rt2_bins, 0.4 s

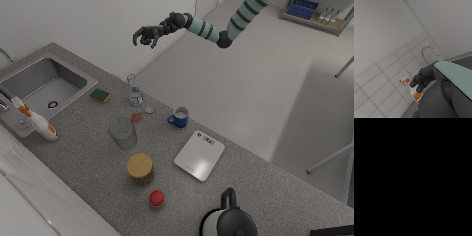R 504 -369 1242, 91 35 -22, 38 -91 15, 65, tips 15 8 124, 24 88 125, 5 87 125, -11 40 66, -27 37 60. Base. Camera 1064 196 1758, -48 -32 -82, -57 82 1

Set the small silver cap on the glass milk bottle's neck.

0 143 144 105 92 162 156 104 127 128 128 128 125 128 128 128 128 128 128 128 128 129 128 128 128 128
